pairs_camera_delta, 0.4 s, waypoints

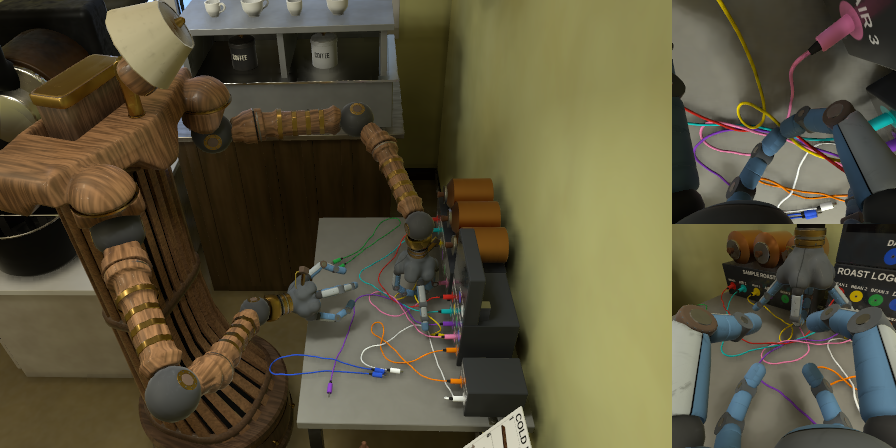R 27 188 1620, 88 -19 43, 25 96 -9, 76, tips 0 -48 179, 48 0 179, 0 48 179, -48 0 179. L 246 221 1721, 4 77 64, 99 -10 5, 0, tips 0 8 164, 143 0 160, 0 -9 165, -146 0 157. Base. Camera 1328, -5 -77 -64

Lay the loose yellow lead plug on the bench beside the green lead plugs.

R: position x=+0 y=+0 z=+0 rotation rx=+0.0 ry=+0.0 rz=-0.2 grip=-1 index index_x=+1 index_y=-1 index_z=+0 middle middle_x=+0 middle_y=+0 middle_z=+0 ring ring_x=+0 ring_y=+0 ring_z=+0 | L: position x=-3 y=-19 z=-15 thumb thumb_x=+0 thumb_y=-20 thumb_z=-18 index index_x=-2 index_y=+0 index_z=+2 middle middle_x=+0 middle_y=+32 middle_z=-26 ring ring_x=+6 ring_y=+0 ring_z=+5 | base forward=+0 left=+0 turn_left=+0.0
